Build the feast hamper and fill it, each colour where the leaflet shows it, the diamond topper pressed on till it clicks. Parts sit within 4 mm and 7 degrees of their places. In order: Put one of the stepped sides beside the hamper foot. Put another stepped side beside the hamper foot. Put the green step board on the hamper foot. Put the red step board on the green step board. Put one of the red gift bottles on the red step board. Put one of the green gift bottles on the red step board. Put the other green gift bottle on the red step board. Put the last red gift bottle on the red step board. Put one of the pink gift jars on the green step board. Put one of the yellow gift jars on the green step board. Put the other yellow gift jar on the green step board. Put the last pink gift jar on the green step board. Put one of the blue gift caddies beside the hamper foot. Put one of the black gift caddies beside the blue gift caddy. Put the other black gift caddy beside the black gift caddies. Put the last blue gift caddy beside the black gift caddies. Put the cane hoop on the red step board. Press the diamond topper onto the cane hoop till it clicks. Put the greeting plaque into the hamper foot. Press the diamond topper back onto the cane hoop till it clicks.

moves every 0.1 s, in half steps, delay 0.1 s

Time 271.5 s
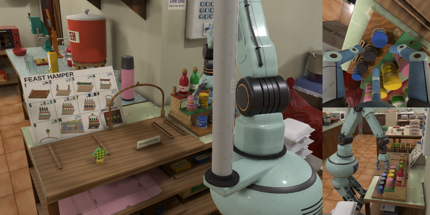C523 R557624554500600500446500584065t500459647i535520646m465520647e562495497

B499467501
B499465501
B499466501
B500468501
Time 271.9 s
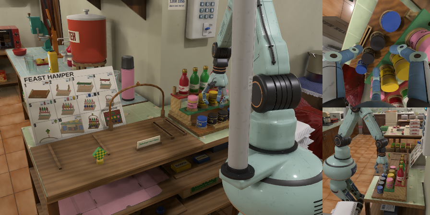C523 R569624561500600500446500584065t500459647i535520646m465520647e573495505

B500471501
B499475500
B499481500
B500487500
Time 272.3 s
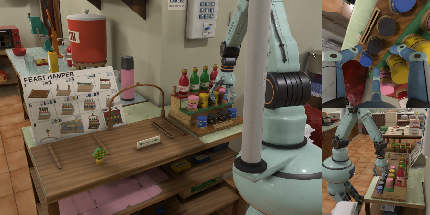C523 R579625568500600500446500584065t500459647i535520646m465520647e584495512

B500494500
hold
hold
hold
